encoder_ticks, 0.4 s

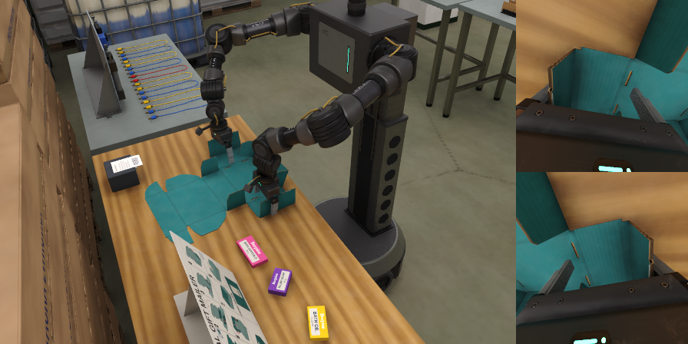R joints 86 24 -118 86 -50 3 -29, 544 -174 24, 0 18 -98, 2 -98 -18, 110. L joints 86 23 -118 87 -51 1 -24, 538 160 23, 0 -17 -98, 2 -98 17, 110. Torso joints 780. Base. Camera 1062 1253 1117, -33 -71 -62, -88 47 -7
3022,2321,702,3024,1474,2082,1724,110,3021,2304,703,3039,1470,2064,1775,110,780,0,0,2048

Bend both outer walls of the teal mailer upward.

3025,2331,710,3036,1480,2087,1725,110,3022,2314,712,3051,1481,2068,1773,110,779,0,0,2048
